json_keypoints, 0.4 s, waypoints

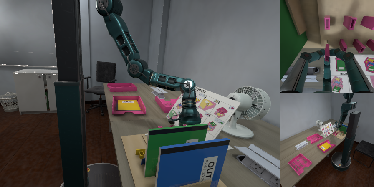R 437 -335 839, 21 0 -98, 47 88 10, 11, tips 0 -13 154, 11 7 152, -13 8 153. Base. Camera 29 -840 1211, 27 92 -27, 96 -26 7
{"arm": {"points": [411.1, -335.1, 956.7, 429.3, -348.7, 837.8, 443.9, -321.2, 841.0], "thumb": [0.0, -13.5, 153.5], "index": [11.5, 6.6, 152.0], "middle": [-13.2, 7.6, 153.2]}, "base": [0.0, 0.0, 0.000]}

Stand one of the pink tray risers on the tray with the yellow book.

{"arm": {"points": [411.2, -335.3, 977.1, 432.0, -343.7, 858.8, 441.3, -326.1, 860.9], "thumb": [0.0, -0.3, 147.0], "index": [-1.2, -0.2, 145.1], "middle": [-5.5, 3.6, 149.8]}, "base": [-0.1, 0.0, 0.000]}
